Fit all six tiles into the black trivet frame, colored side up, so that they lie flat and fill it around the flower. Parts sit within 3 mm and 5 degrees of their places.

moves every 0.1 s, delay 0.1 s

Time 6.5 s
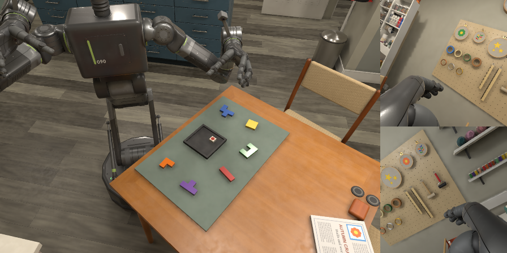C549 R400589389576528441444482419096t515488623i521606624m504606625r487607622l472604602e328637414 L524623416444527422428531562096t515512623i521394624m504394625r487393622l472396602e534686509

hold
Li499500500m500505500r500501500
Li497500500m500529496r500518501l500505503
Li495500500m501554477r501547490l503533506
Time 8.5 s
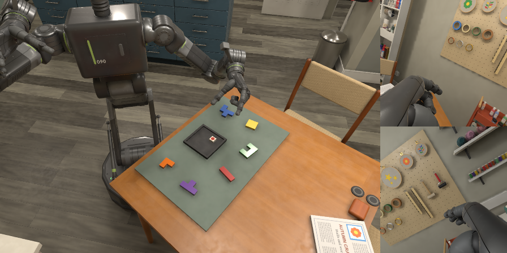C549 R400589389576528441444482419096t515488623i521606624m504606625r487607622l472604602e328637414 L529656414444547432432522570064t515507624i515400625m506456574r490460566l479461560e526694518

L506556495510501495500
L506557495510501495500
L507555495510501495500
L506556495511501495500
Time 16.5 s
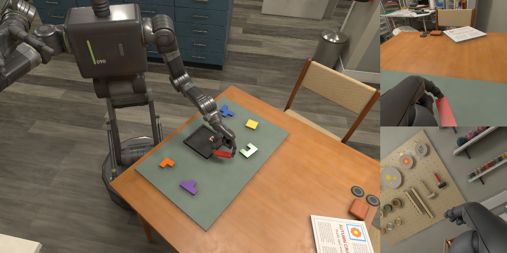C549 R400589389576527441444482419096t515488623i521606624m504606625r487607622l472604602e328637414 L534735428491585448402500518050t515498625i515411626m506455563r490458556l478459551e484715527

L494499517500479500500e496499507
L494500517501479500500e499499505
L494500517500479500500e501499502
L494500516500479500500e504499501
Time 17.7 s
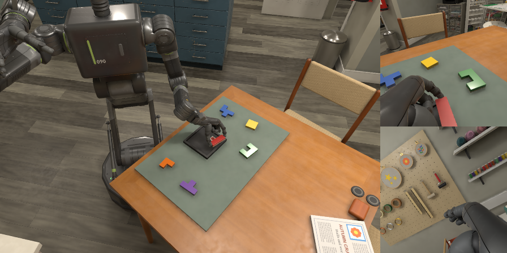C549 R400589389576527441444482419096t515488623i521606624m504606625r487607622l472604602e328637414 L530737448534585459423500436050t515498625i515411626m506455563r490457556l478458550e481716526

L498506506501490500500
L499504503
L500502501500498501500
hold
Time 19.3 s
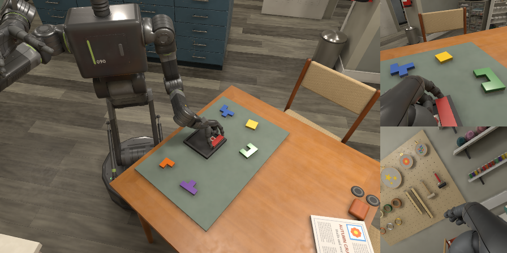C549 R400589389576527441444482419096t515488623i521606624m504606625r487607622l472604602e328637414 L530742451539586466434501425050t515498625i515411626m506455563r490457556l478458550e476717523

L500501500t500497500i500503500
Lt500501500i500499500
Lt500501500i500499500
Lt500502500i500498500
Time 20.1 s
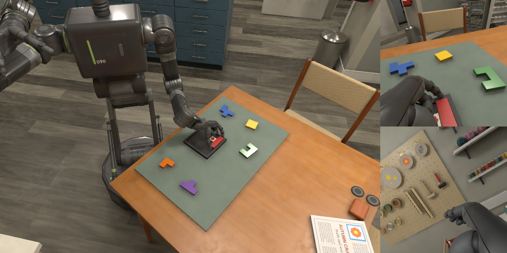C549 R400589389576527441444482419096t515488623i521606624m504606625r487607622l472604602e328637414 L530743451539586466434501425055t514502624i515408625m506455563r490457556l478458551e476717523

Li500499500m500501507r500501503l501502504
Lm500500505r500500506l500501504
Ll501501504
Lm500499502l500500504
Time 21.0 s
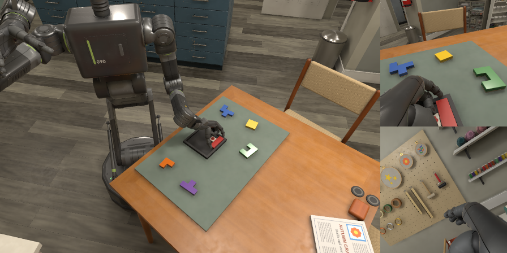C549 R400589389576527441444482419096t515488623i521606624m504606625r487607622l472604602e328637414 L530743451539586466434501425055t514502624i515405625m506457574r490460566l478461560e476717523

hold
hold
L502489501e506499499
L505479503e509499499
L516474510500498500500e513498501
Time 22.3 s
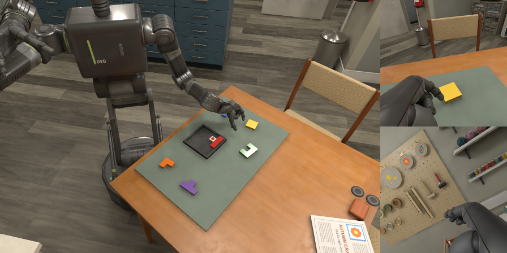C549 R400589389576527441444482419096t515488623i521606624m504606625r487607622l472604602e328637414 L559733470542586471444500417043t515493624i515414625m506457574r490460566l478461560e489713530

L531507521500495499500t500494500i500505500m500500499r500500499l501500499
L524510517500496500500t500501500i500497500m500500501r500500501l500500501
L518511512500497500500i500498500
L511511507
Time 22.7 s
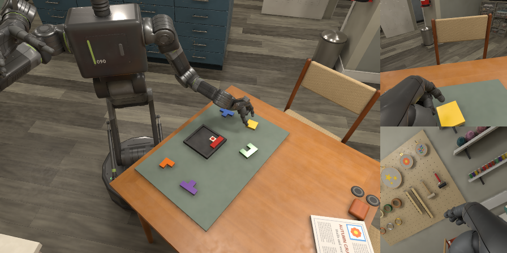C549 R400589389576527441444482419096t515488623i521606624m504606625r487607622l472604602e328637414 L572736479544586474449500414036t515489624i515418626m506457573r490460565l479461559e493711532

L505510503
L501506501
hold
hold
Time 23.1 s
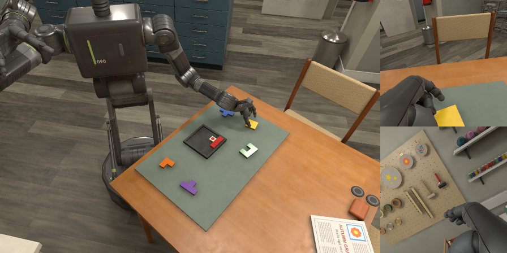C549 R400589389576527441444482419096t515488623i521606624m504606625r487607622l472604602e328637414 L576740481545586474450500413040t515491624i515415626m506457574r490460566l479461560e493711532

hold
hold
hold
L499499499
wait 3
L500505500e502499501
L500510499e501499501
L501512499
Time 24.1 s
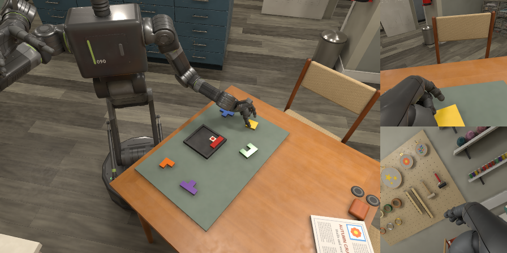C549 R400589389576527441444482419096t515488623i521606624m504606625r487607622l472604602e328637414 L575741481545586474450500413040t515491624i515415626m506457574r490460566l479461560e493711533

L501511499t500497500i500502500
L500508500t500496500i500503500
L500505500t500492500i500508500m500500498r500500498l500500498
Lt500499500i500501500m500500501r500500501l501500500
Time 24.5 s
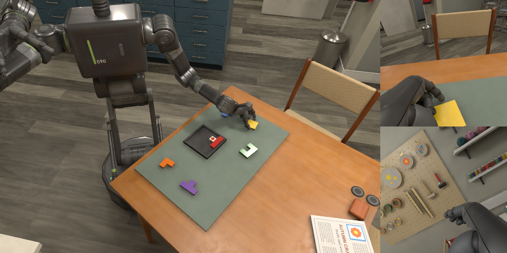C549 R400589389576527441444482419096t515488623i521606624m504606625r487607622l472604602e328637414 L576746481545586474450500413037t515489624i515417626m506457574r490460566l479461560e492711532

Lm500500501r500500501
Lt500503500l500500501
Lt500496500i500505500
Li500505500
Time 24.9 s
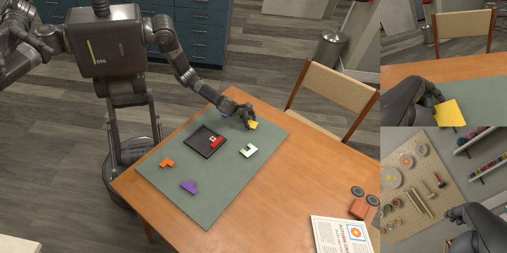C549 R400589389576527441444482419096t515488623i521606624m504606625r487607622l472604602e328637414 L576746481545586474450500413035t515488624i515418626m506457575r490460566l479461560e492711532

Lt500495500i500505500
Lt500499500i500501500
Lt500494499i500506499m500500499r500500499l500500499
Lt501489499i501511499m500500497r500500497l501500497
Lt501487498i502514498
Lm500500497r500500497
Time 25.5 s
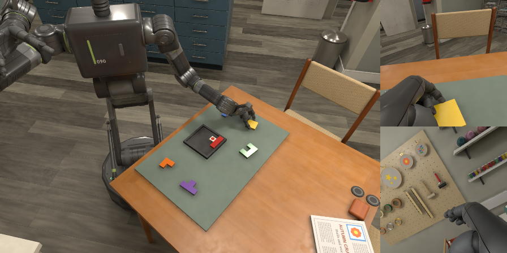C549 R400589389576527441444482419096t515488623i521606624m504606625r487607622l472604602e328637414 L576746481545586474450500413030t515484624i515423625m506456573r490460565l479461558e492711532

L499495499t501486498i501514498m500500497r500500497l501500497
L497488498m500500497
L492482494500503500500m500500497r500500497
L486481490500510500500m500500497r500500497l500500498
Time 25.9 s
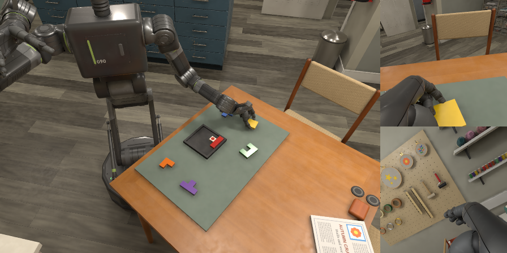C549 R400589389576527441444482419096t515488623i521606624m504606625r487607622l472604602e328637414 L575744481545586474450500413029t515484624i515423625m506456569r491460561l480461555e492711532

L481484488500516500500
L479488487500519500500m500500497r500499497l500499498e497493524
L478491486500520500500e498491524
L477493484500520500500m500500497l500499499e499491523
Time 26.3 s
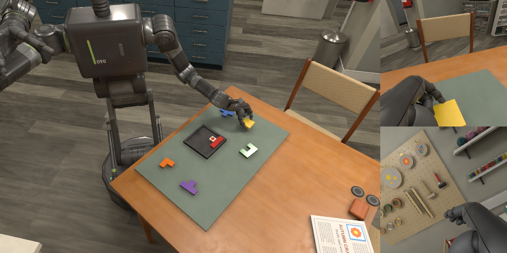C549 R400589389576527441444482419096t515488623i521606624m504606625r487607622l472604602e328637414 L568738476538586466433500426029t515484624i515423625m506456566r491460558l479460553e491710538

L477495484500520500500m500499498r499499499l500499499e498490521
L478496485500520500500e500490521
L477496484500520500500e501489520
L478497485500520500500m500499499r500499499l500499499e503489519
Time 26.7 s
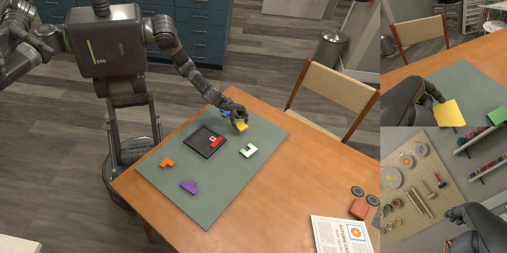C549 R400589389576527441444482419096t515488623i521606624m504606625r487607622l472604602e328637414 L559736469527586457415500447030t515484624i515423625m506456563r490459557l479459552e490706547

L478497484500520500500e505488517
L478498484500520500500e507488516
L478498484499520500500e508487515
L478499484499520500500e510486514
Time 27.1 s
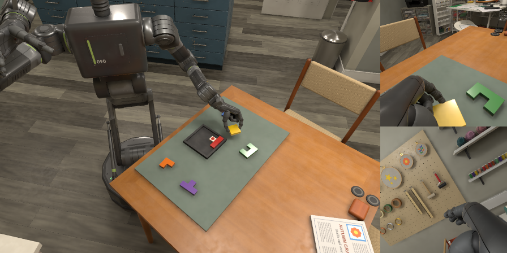C549 R400589389576527441444482419096t515488623i521606624m504606625r487607622l472604602e328637414 L549736463515586451404500472030t515484624i515423625m506455563r490458556l478458551e492702553

L478499484500520500500
L478499484500520500500
L478499484500520501500
L479499484500520501500
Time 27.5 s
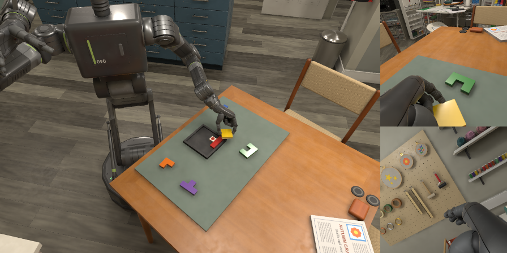C549 R400589389576527441444482419096t515488623i521606624m504606625r487607622l472604602e328637414 L540736457501586449400500499030t515484624i515423625m506455563r490458556l478458551e497697558

L479499484500520500500
L479500483500520500500e523485501
L479501484500520500500e526484499
L480501484500520500500e527484496
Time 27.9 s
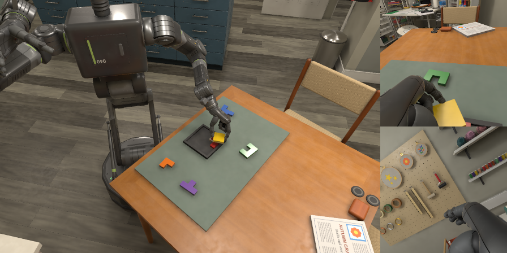C549 R400589389576527441444482419096t515488623i521606624m504606625r487607622l472604602e328637414 L531736450487586451404500526030t515484624i515423625m506455563r490458556l478458551e504691559

L480501484500520501500e527484494
L480501484500519501500e528483491
L481502485500519500500
L483504486500519500500
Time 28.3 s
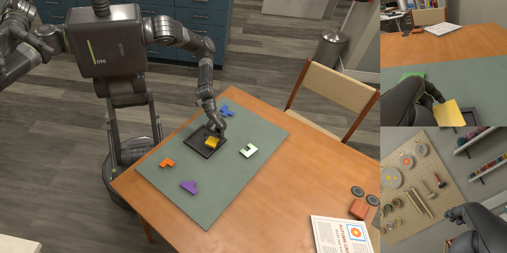C549 R400589389576527441444482419096t515488623i521606624m504606625r487607622l472604602e328637414 L523737444474586456414500551030t515484624i515423625m506455563r490458556l478458551e515685557

L486504489500515500500
L491505492500509500500
L495504496499505500500
hold
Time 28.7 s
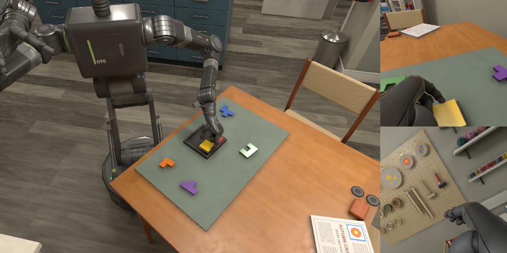C549 R400589389576527441444482419096t515488623i521606624m504606625r487607622l472604602e328637414 L518739441466586462424500566030t515484624i515423625m506455563r490458556l478458551e523681552

hold
L499499500
hold
L499499499
L499500499501500500500t500486498r500499500
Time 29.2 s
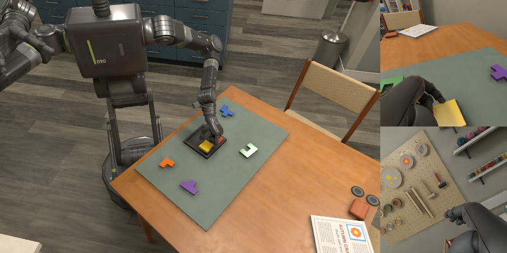C549 R400589389576527441444482419096t515488623i521606624m504606625r487607622l472604602e328637414 L518739441466586461425500567030t515484624i515423625m506455563r490458556l478458551e523680552

L499501498501500499500
L499503498
L499504499501500499500
L499505499502501498500
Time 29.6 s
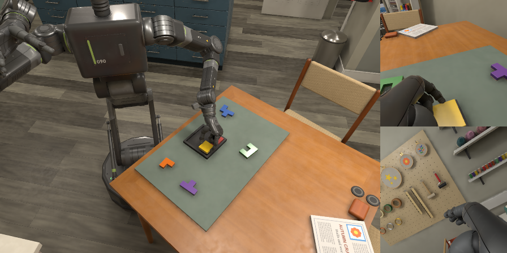C549 R400589389576527441444482419096t515488623i521606624m504606625r487607622l472604602e328637414 L517741440467586462425500567030t514484624i515423625m506455563r490457556l478458551e523681551

L499505499
L499504499502500498500
L499503500t501489499i502511499
Lt500496500i500504500
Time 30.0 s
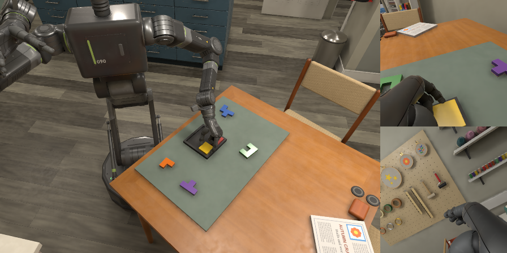C549 R400589389576527441444482419096t515488623i521606624m504606625r487607622l472604602e328637414 L517743440469588465426500567030t514484624i515423625m506455563r490457556l478458551e523682550

Lt500501500i500499500
L499500499t500501500
Lt500502500i500498500
Lt500502500i500498500
Lt500503500i500497500
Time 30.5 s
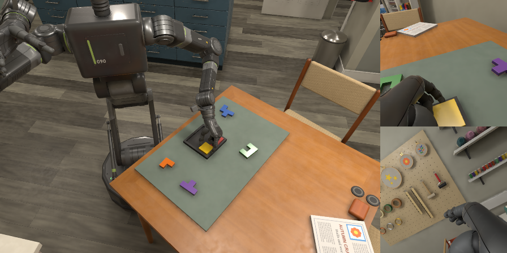C549 R400589389576527441444482419096t515488623i521606624m504606625r487607622l472604602e328637414 L517743440469588465426500567033t514486624i515421626m506455563r490457556l478458551e523683550

Lm500501502r500501501l500501501
Lm500501505r500502504
Lt501500500m500501506l501502505
Lm500500506r500501507l500501504
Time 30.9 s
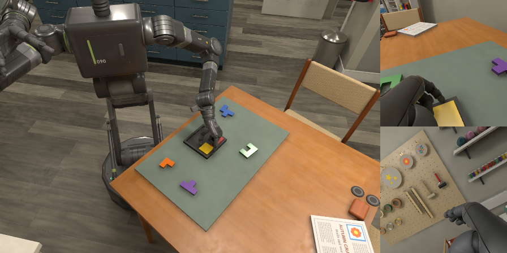C549 R400589389576527441444482419096t515488623i521606624m504606625r487607622l472604602e328637414 L517743440469588465426500567036t514488624i515418626m506456564r490458557l478459551e523683550

Lm500500506l501502504
Lm500501505r500500504l501502503
Ll501501503
Lm500500502r500500502
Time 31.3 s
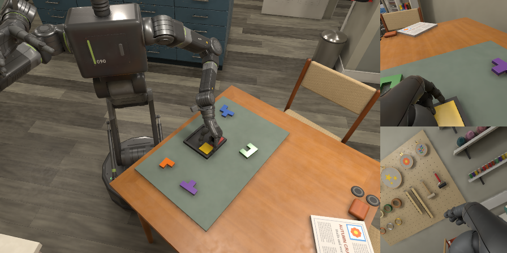C549 R400589389576527441444482419096t515488623i521606624m504606625r487607622l472604602e328637414 L517743440469588465426500567036t515488624i515418626m506456572r490459564l479461556e523683550

hold
L499495500l500500501
L498486499
L492478496e506494498
L481475491500499500500l500499501e501504494
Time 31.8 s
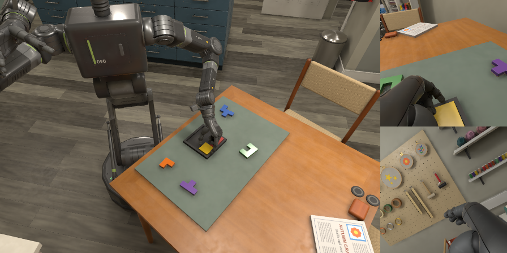C549 R400589389576527441444482419096t515488623i521606624m504606625r487607622l472604602e328637414 L517741440469588465426500567036t515488624i515418626m506456574r490459566l479462559e523682550

L468478486499498501500t500503500i500497500e492518489
L457485482499497501500e481534482
L451492479499496501500e472542477
L449497478499496501500e465544473
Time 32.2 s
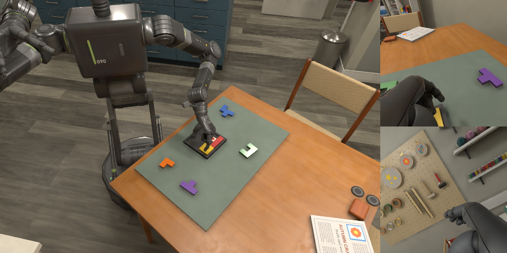C549 R400589389576527441444482419096t515488623i521606624m504606625r487607622l472604602e328637414 L506733436469588463424500565039t515490624i515416626m506456574r490459566l479461560e520688547

L451501479499497501500e462540473
L455503481499497501500e462534475
L461505483499497501500e465527479
L466507485499498501500
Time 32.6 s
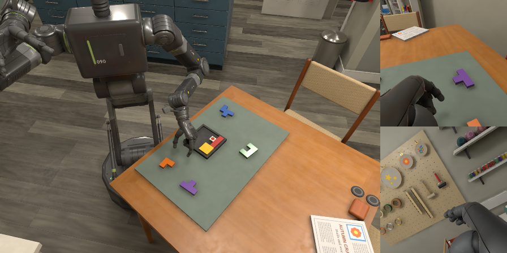C549 R400589389576527441444482419096t515488623i521606624m504606625r487607622l472604602e328637414 L487733427470587460421500561040t515491624i515415626m506456574r490459566l479461560e506704536

L472510488499498501500
L479511491
L486512494
L493511497500499500500
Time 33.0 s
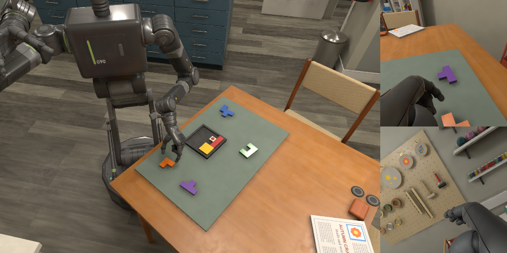C549 R400589389576527441444482419096t515488623i521606624m504606625r487607622l472604602e328637414 L475737422470586458419500559040t515491624i515415626m506456574r490459566l479461560e494711531

L497509499
hold
hold
hold
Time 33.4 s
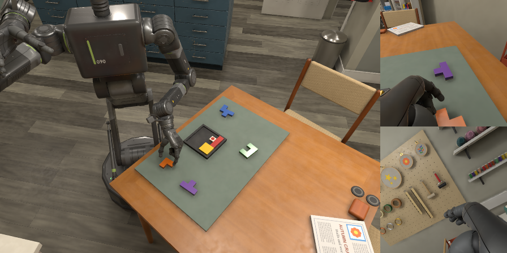C549 R400589389576527441444482419096t515488623i521606624m504606625r487607622l472604602e328637414 L473740421471586458418500558040t515491624i515415626m506456574r490459566l479461560e492712530

hold
hold
hold
L501500500
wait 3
L501505500
L501511500
L501513500
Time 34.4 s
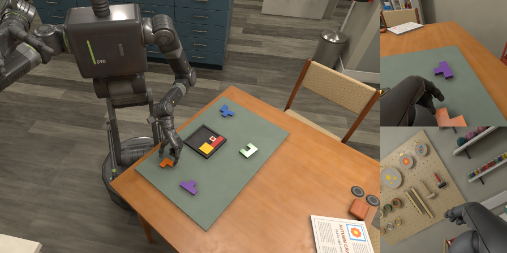C549 R400589389576527441444482419096t515488623i521606624m504606625r487607622l472604602e328637414 L474742421471586458418500558040t515491624i515415626m506456574r490459566l479461560e492712531

L501512499t500497500i500502500
L501508499t500496500i500503500
L501506500t501491500i501507500m500500498r500500498l500500498
L500502500t501500500i500501500m500501500r500501500l500501500e504498500
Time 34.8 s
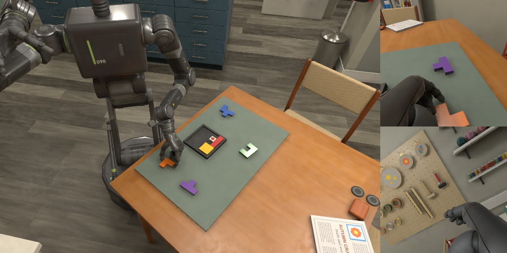C549 R400589389576527441444482419096t515488623i521606624m504606625r487607622l472604602e328637414 L474746421470586458418500558036t515488624i515418626m506456574r490459566l479461560e491712531

Lt500501500e505499499
Lt500503500m500500501l500500501
Lt499498500i500503500
Lt500495500i500505500
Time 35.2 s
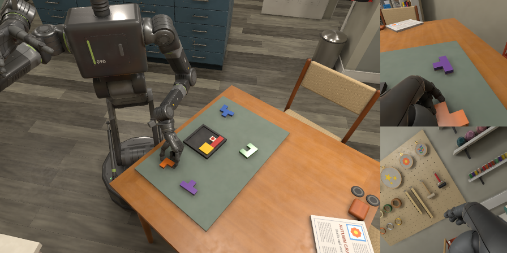C549 R400589389576527441444482419096t515488623i521606624m504606625r487607622l472604602e328637414 L474747421471586458418500558035t515488624i515418626m506457574r490460566l479461560e492712531

hold
Lt500495500i500505500
Lt500497500
Lt500492499i501509499m500500498r500499498l500500498
Lt501487498i502513498m500500497r500500497l501500497
Lm500500497
L501498500t501486498i502514498m500500497r500500497l501499497
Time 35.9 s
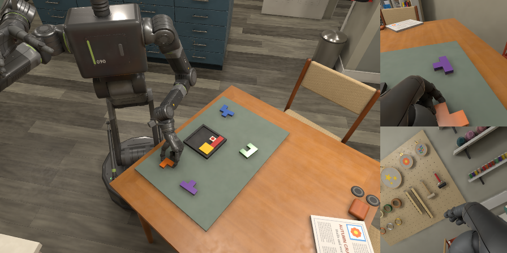C549 R400589389576527441444482419096t515488623i521606624m504606625r487607622l472604602e328637414 L474747421471586458418500558029t515484624i515423626m506456572r490460564l479461558e492712531

L502491502m500500497r500500497
L504484504500499500500m500500497l500500498
L509480511500493500500m500500497r500500497l500500498
L514481519500485501500
